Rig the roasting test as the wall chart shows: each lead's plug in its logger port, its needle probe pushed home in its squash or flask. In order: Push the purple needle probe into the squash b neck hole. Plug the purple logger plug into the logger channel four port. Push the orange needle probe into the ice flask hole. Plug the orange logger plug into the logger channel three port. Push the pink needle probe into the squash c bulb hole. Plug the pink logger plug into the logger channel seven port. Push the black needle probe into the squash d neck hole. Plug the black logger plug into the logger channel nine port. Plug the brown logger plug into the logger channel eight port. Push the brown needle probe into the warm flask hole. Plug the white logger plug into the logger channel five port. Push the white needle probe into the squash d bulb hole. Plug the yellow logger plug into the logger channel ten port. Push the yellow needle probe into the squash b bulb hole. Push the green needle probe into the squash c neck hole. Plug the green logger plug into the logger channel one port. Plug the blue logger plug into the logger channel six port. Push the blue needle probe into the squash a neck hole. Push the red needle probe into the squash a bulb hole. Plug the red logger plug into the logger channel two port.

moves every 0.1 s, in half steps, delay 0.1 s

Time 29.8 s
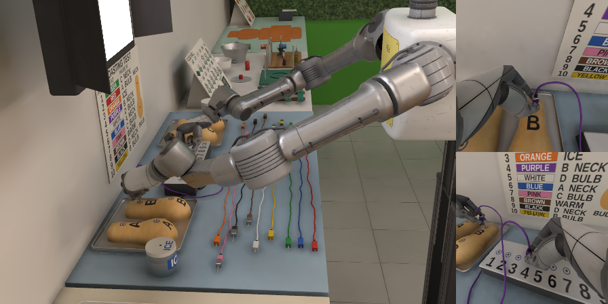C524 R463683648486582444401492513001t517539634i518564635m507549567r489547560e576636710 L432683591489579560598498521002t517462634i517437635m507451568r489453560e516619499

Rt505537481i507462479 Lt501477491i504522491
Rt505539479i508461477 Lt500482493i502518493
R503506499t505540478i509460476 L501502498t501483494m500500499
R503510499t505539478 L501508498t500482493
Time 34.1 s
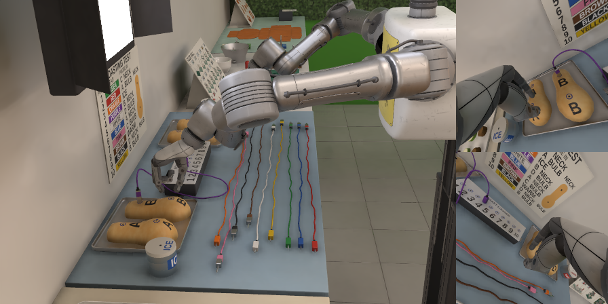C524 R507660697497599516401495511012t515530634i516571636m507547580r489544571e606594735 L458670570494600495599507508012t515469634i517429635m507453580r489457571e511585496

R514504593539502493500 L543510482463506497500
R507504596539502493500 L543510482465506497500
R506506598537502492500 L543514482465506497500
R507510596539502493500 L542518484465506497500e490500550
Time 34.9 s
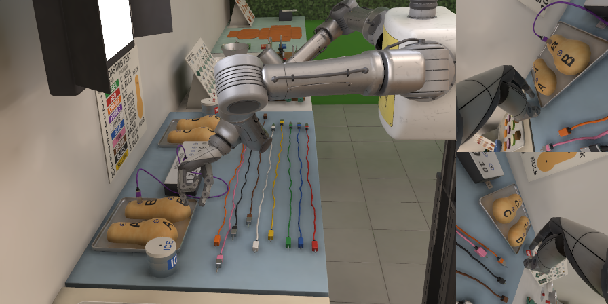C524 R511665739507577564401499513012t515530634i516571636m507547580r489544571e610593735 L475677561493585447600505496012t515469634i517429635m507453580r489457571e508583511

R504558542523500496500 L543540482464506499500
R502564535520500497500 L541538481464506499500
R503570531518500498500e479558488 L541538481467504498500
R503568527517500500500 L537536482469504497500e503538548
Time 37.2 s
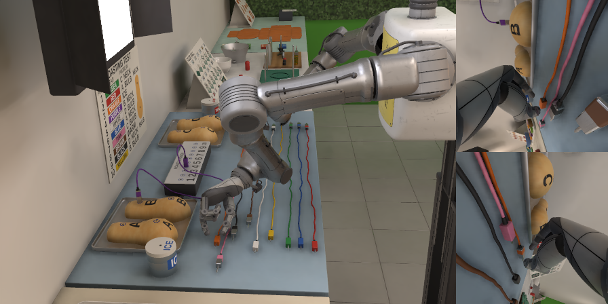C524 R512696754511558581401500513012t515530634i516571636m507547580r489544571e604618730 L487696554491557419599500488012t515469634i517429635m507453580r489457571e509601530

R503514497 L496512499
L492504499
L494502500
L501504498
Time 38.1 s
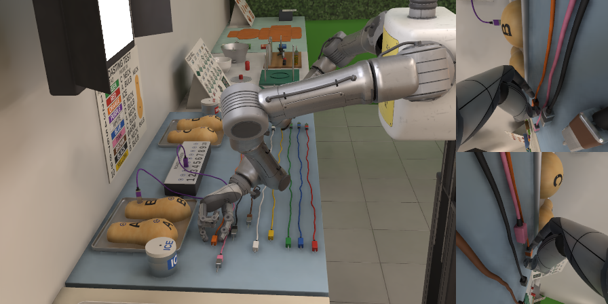C524 R512700754511557581401500513012t515530634i516571636m507547580r489544571e603621729 L485700554491557419599500488012t515469634i516429635m507453580r489457571e509604531

Ri500495500 Lt501495500i501506500
Rt501505500i501494500 Lt501495500i501506500
Rt501505500i501494500 Lt501495500i501506500
Rt500501500i500498500 Lt501496500i501507500
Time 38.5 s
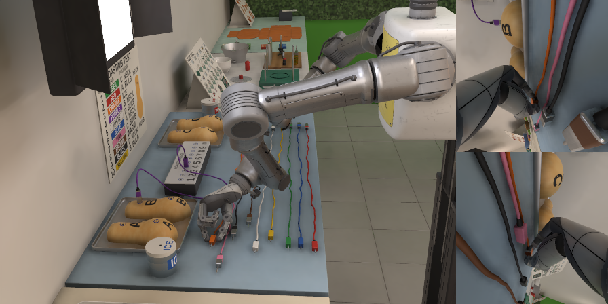C524 R512700754511557581401500513004t516536635i517565636m507547580r489544571e603621729 L485700554491557419599500488004t516464634i517434636m507453580r489457571e509604531

Rt500508497i501491497m500500499r500500499 Lt500496499i501507498
Rt502516494i503483493m500500496r500500497 Lt501487495i502515494m500500497r500500498
Rt501513495i502488495 Lt502479492i504522491r500500497
Rt501510497i502491497m500500497r500500497 Lt502477490i504522490m500500496r500500497
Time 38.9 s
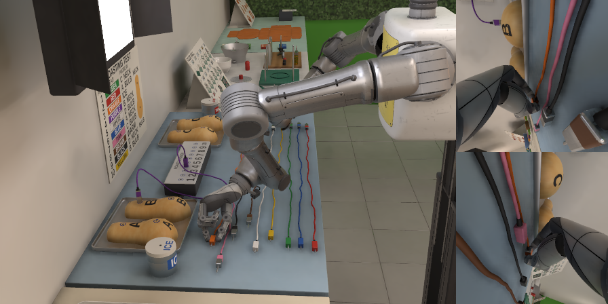C524 R512700754511557581401500513001t516537634i517562636m507547579r489544570e603621729 L485700554490557419599500488001t516462635i517437636m507453579r489457571e509604531

R500492494t501510497m500500497r500500497 L501492503t502477491i504523490m500500497r500500497
R500480489t501510497m500500497r500500497 L503478510t502478491m500500497r500500497e498484512
R501462481499500502500t501510497m500500497r500500497 L502458518t501484495i503517494m500500497r500500497e496472511
R500444472497502501500t501509497m500500497r500501497 L505442527503500499500t501490497i502511497m500500497r500500497e495462509
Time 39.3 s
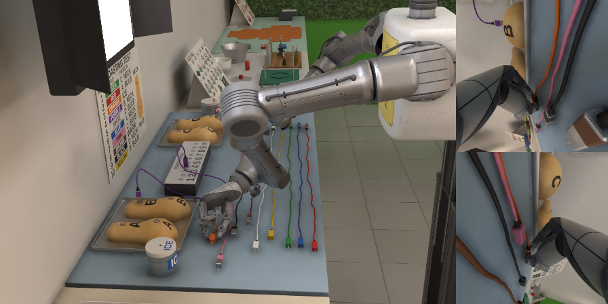C524 R512698753511557581401500513001t516538634i518563636m507547574r489544566e603620729 L485698555491557419599500488000t517461634i517437636m507453575r489456566e509603532

R503442465489502502500 L503434537511500498500t501490497m500500497r500499497e493452506
R506448462479502505500t501512497i501488496m500500497r500501497 L501436549524500498500t501488497i502513496m500500497r500499497
R511460464470502506500t501514496i501486495m500500497r500501498 L496438556531498497500t501486496i502515495m500500497
R511468466467504507500t501512497i501488496m500500497r500501498 L495440558536500496500t501488496i502512495m500500497r500499498
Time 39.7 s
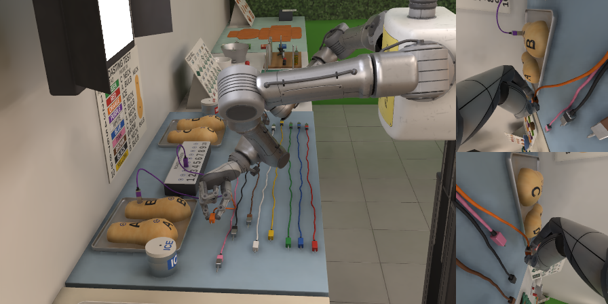C524 R512688746510564576401499514001t516538634i518563636m507548571r489545562e605613732 L486686563491564424599500488001t516462634i517437636m507453571r489456562e508593532

R512474468466504506500t501514495i502486495m500501498r500501499e517460511 L495444558538500495500t501489496i502511496m500499498
R512476468466504506500t501512496i502488496e517456511 L496446556538500495500t501487495i502513495m500499498r499498499
R512476468466504506500t501514495i502486495 L494446555538500495500t501485495i502516495
R512476468466502506500t502516495i503484494 L494446555537500497500t501487496i502513495e499472474
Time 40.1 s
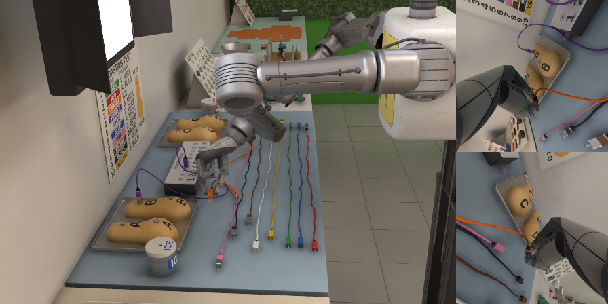C524 R514683739508581558401498517002t516538634i517563635m507548568r489546560e610604734 L485675577494582443599499488001t517462634i517437636m507452568r489454560e507585526

R512474468465502508500t502518493i503482492 L494446555537500497500t502485495i503516494e500474477
R514476469465504508500t502520492i504479491 L494450555538500495500t502482494i503518493
R514478469466504506500t502522492i504479491 L490454554538500495500t501484495i502515495
R512476468466502506500t503521492 L486460555540500496500t502482494i503517494
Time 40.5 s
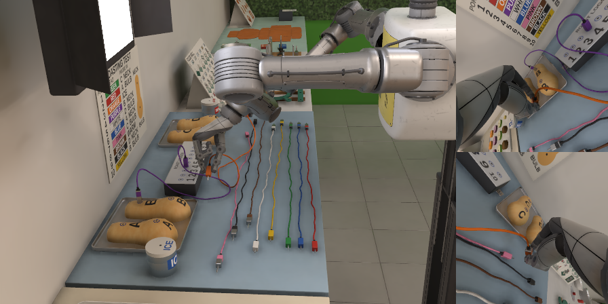C524 R516679731504594533402497520001t517538634i518562635m507549568r489546560e616593736 L483663592497596471599499488001t517462634i517437636m507452567r488453560e507580519

R511476470467502509500t502521492 L482468555539500498500t502480493i504520492
R513478471465504508500t503521492 L476474557539500498500t502479492i504523491
R513480471466504506500t503521492 L472480558540502496500t502478492i503524490e500524487
R513480471466502506500t503521492 L466488556538500495500t503478492e500530496
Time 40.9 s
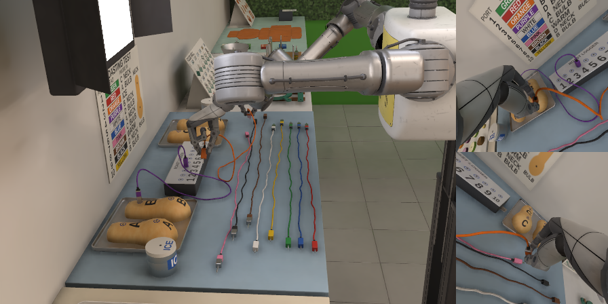C524 R518675724499599512403496522001t517538634i518562635m507549568r489546560e620587736 L480657604500600495599500487000t517461634i521437636m507452567r488453560e507582516

R514480469465502508500t502518494i502482493 L460494556539500498500t503478492e500542500
R514480469465504508500t503520493i503480492 L459500557539500498500t503477491e502552501
R513480471466504506500t503521492i503479491 L457502559539500498500t503477491e503554503
R513482471466502506500t503521492 L455506558540500496500t503477491e504562512
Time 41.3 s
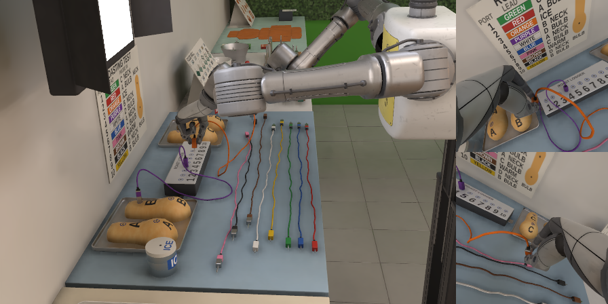C524 R520671716493598484403497526001t517539634i519563635m507549568r489546560e625579736 L471656620504597525599499487001t517461634i517437636m507452567r488453560e508591516

R515482471467502507500t503521492 L455508558540500496500t503477491e507568515
R516482470467504509500t503521492 L457514557539500498500t503477491e509570522
R516484470465504508500t503521492 L465534547532500499500t503477491
R514484469467502507500t503521492 L477558534523500500500t503477491
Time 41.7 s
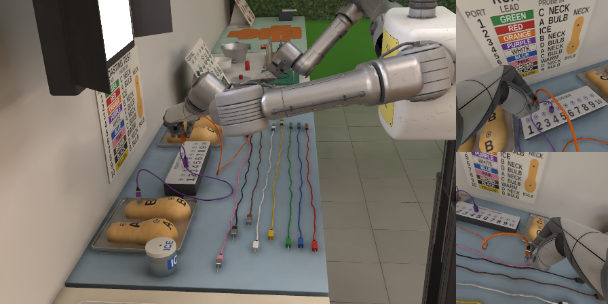C524 R522668710488592464404498528001t517538634i517563635m507549568r489546560e628577735 L462657632507588547599499486001t517461634i517437636m507452567r488453560e509601519

R512486474473502505500t503521492 L489566519515498499500t503477491
R511490481482502504500t503521492 L495558507508498501500t503477491
R509492488488500504500t502518494i503482493 L500538500t503477491
Rt502511496i502489496 Lt503480493i503519492
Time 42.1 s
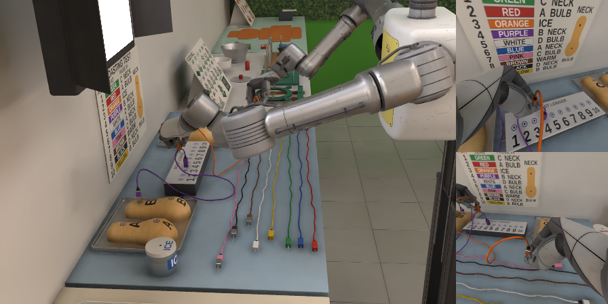C524 R523665705483583447405500530001t517538634i517563635m507549568r489546560e631579735 L459668638508582556599500486001t517461634i517437636m507452567r488453560e512614523

Rt501509497i501491497 L503504497t502487496i502513496
Lt501490497i502511496
Lt501489497i502512496
Lt501489497
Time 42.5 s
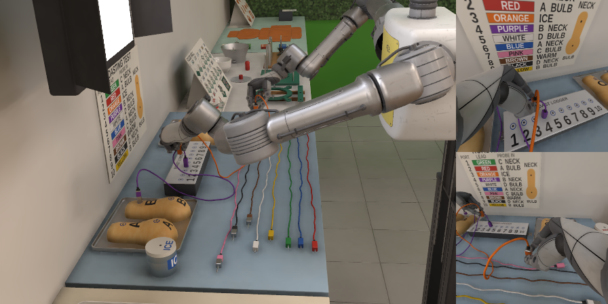C524 R523665704483582445405500530002t516538634i517563635m507549568r489546560e632580735 L459671638508582557599500486002t516462634i517437636m507452567r488453560e512617523

Lt501489496
R506498496 L501496496
hold
R506498496
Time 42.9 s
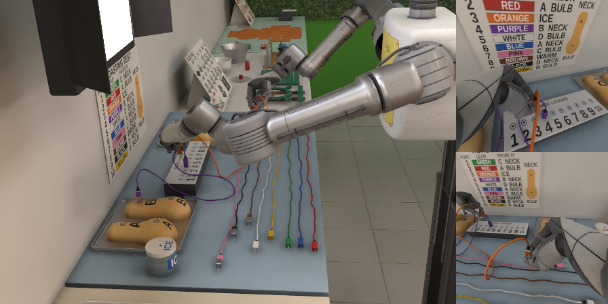C524 R524665704483582445405500530002t516538634i517563635m507549568r489546560e632580735 L459671638507582557599500486002t516462634i517437636m507452567r488453560e512617523

hold
hold
L503510497e499498508
L503524497e503508510
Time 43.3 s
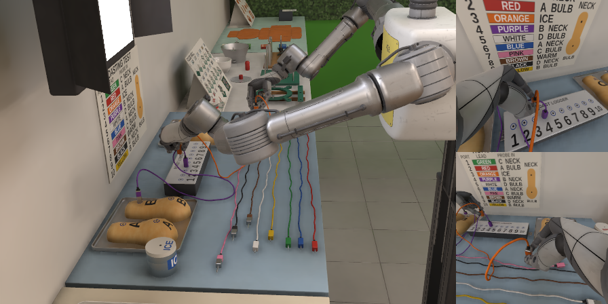C524 R524665704483582445405500530002t516538634i517563635m507549568r489546560e632580735 L459671638507582557599500486002t516462634i517437636m507452567r488453560e512617523

L505538498499500497500e508522514
L508544496e512530513
L512536496e510526508
L516520497
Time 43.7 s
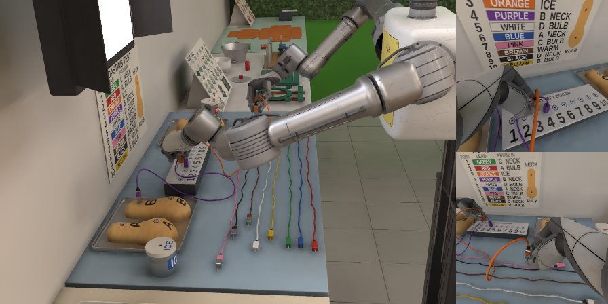C524 R524665704483582445405500530002t516538634i517563635m507549568r489546560e632580735 L459679638509582556599499486002t516462634i517437636m507452567r488453560e514620524

L514508497
hold
hold
L501498498
hold
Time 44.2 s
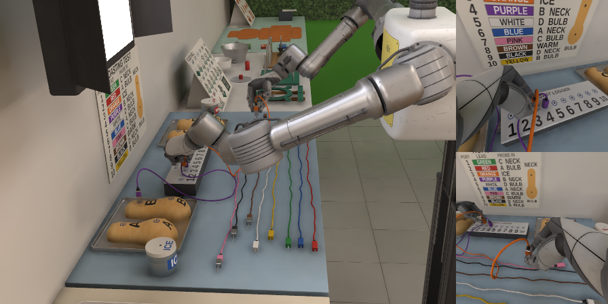C524 R524665704483582445405500530002t516538634i517563635m507549568r489546560e632580735 L461681637508582556599499487002t516462634i517437636m507452567r488453560e515623524

hold
hold
L503498497
L503502497t501486496i502515495
L503508497t501485496
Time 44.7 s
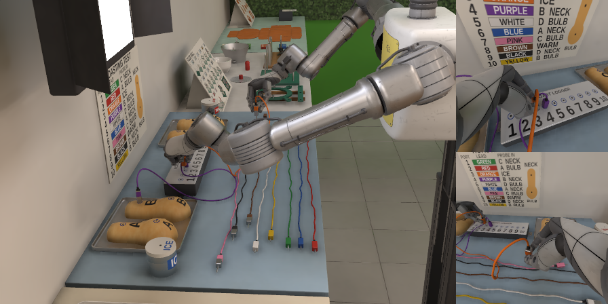C524 R524665704483582445405500530002t516538634i517563635m507549568r489546560e632580735 L461681638508582556599499487002t516462634i517437636m507452567r488453560e515623524

L503512499t502485496
L501514498t502485495
L501518496t502485495i503516494
L503522497t502482494i504519493
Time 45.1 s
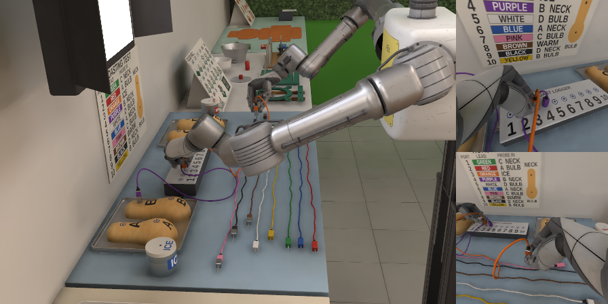C524 R524665704483582445405500530002t516538634i517563635m507549568r489546560e632580735 L461683638508582557599499486001t517461634i517437636m507452567r488453560e516625524

L503522499t502479492i504522491
L503522499498500499500t502476491i503525490
L501520498t503474489i503528487
Lt503471487i504530485
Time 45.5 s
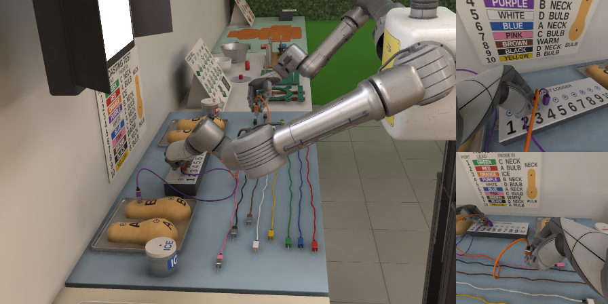C524 R524665704483582445405500530002t516538634i517563635m507549568r489546560e632580735 L461686637508582556599499486000t517461634i519437636m507452567r488453560e516626525

L503506499t504470486i504531484
L503502499t503470487
Lt503470487
Lt504469487i506531485
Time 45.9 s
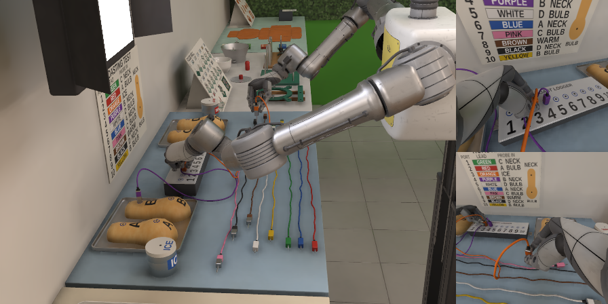C524 R524665704483582445405500530002t516538634i517563635m507549568r489546560e632580735 L461686638508582556599499486000t517461634i517438636m507452567r488453560e516626525

Lt504469486
Lt504469486
Lt504470486
L503502497t502478491i504522490m500500502r501501502
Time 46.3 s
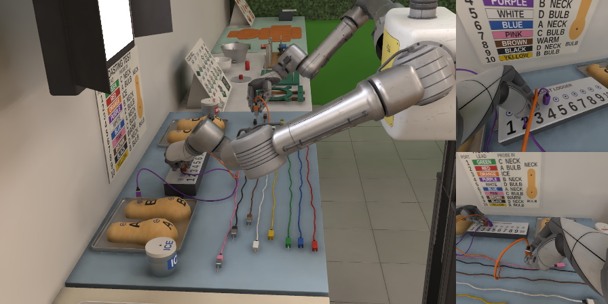C524 R524665704483582445405500530002t516538634i517563635m507549568r489546560e632580735 L461686638508582556599499486000t517461634i517438636m507452567r488453560e516626525

Lt500495498i501505497m500501505r501503507
L503500497t499507500i500494499m499501510r500501508
L503498497t498509500i499492500m499501506r500501506
L501496496t499509501i499492501m500500503r500501505
R504496495 L501492496t500504501i499494501m500500502
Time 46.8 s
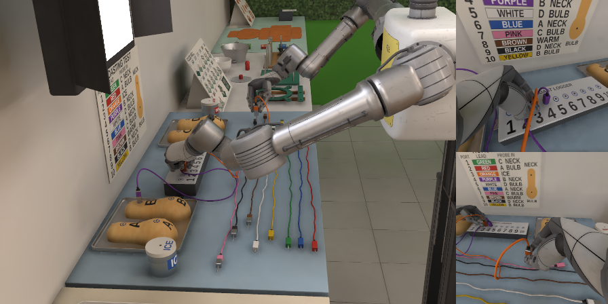C524 R524665704483582445405500530002t516538634i517563635m507549568r489546560e632580735 L461686637509582556599499486007t516466634i517433635m507453576r489455568e516626525

R499496480 L501480492
R493494461500502500500 L501464485t500499500i499498500m500500502e488472487
R485492432 L499442474i499501500m500500502e482456474
R479490409500502500500 L501428464i500502500m500500502e482448461
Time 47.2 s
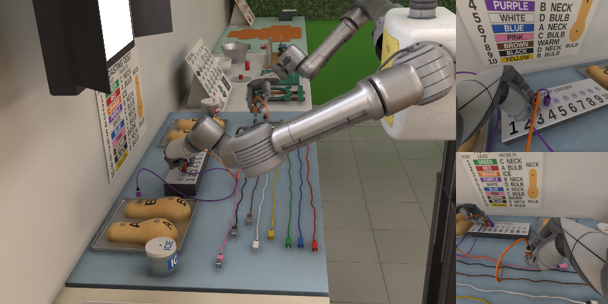C524 R522664701482582445405500530002t516538634i517563635m507549568r489546560e632582735 L461682636508582556599499487014t515470635i516427636m507453578r489457571e515624523

R473488394502504501500i502489496 L515432448e487452444
R470488391t501513496i502487495 L534444432497500501500i500502500e495460428
R471488389500504500500t502515495i503485494 L552462419496500500500e506474415
R471486389t502517494i503483493 L563474410496502500500e513476409
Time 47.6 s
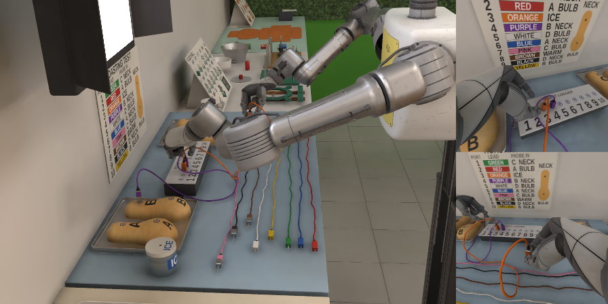C524 R516663680481582446405500532002t516538634i517563635m507549568r489546560e627596736 L464669626507583556599500487013t515470634i516428636m507453580r489457571e513614510

R470488391500502500500t502520493i503481493e426588481 L568482408496502499500e520480407
R470488391500502500500t503522492i504479492e416588473 L568482408494502498500
R468490390500504500500t503522492e411590465 L568482408494502500500
R468490390t503521492e404588454 L569482406494502500500
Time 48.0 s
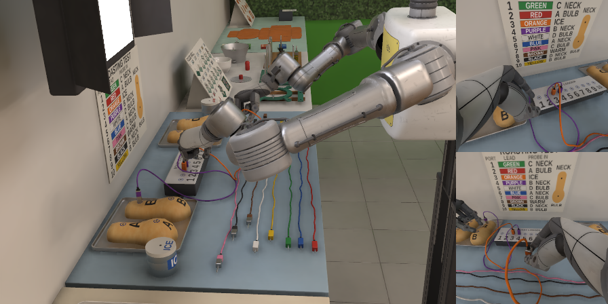C524 R508660655480582446406500535001t517539634i523562636m507549568r489546560e608619730 L479664605507585552599500487013t515470634i516429636m507453580r489457571e518609485

R470488391502504501500t503521492i497478490e401580444 L564486402
R471488389t503517494i494481492e399574434 L559492400494502498500
R471488389499502502500t503515495i496483493e398566424 L550502395494502500500
R468490390500502500500t504518494i502482493e398556419 L542510392494502500500
